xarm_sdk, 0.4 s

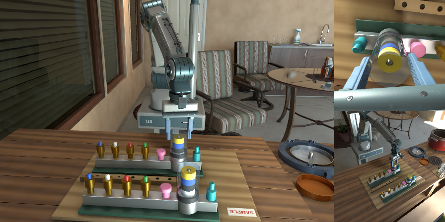R 577 98 945, 1 0 -100, 20 -98 0, 59. Base. Camera 1330 114 1308, -94 -7 -34, -8 100 0
arm.set_servo_cartesian([577.0, 97.8, 944.6, 179.9, -0.5, 11.5])
arm.set_gripper_position(458)
base.move(0.0, 0.0, 0.0)

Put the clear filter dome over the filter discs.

arm.set_servo_cartesian([577.1, 97.6, 937.6, 179.9, -0.5, 11.5])
arm.set_gripper_position(438)
